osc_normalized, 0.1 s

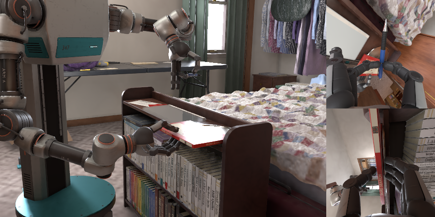R 576 -80 314, 56 83 3, 1 2 -100, 20, tips 0 -20 145, 23 18 147, 0 18 147, -23 18 147. L 524 189 484, 60 -10 -79, 80 5 60, 4, tips 0 13 129, 23 -91 138, 0 -8 131, -23 -90 139. Base. Camera 1023 -1002 630, -46 86 -21, 88 47 0

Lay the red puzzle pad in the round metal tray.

[-0.046, -0.068, -0.013, -0.010, 0.009, -0.001, 0.52, 0.000, 0.000, 0.000, 0.000, 0.007, 0.000, 0.000, 0.000, 0.000, 0.000, 0.007, 0.000, 0.003, -0.005, -0.001, 0.000, 0.000, 0.000, 1.00, 0.000, 0.000, 0.000, 0.000, 0.000, 0.000, 0.000, 0.000, 0.000, 0.000, 0.000, 0.000, 0.000, 0.000, 0.000]
